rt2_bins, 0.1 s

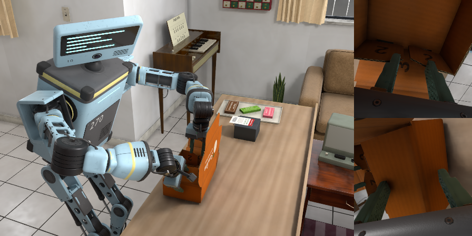R 535 -133 94, 7 61 -79, 5 -79 -61, 73. L 515 87 81, -10 -1 -100, -99 -7 10, 39. Base. Camera 942 -1133 935, -35 81 -47, 92 38 -2

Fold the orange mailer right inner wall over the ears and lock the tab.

0 128 130 125 115 122 125 85 128 128 128 128 128 128 164 128 128 128
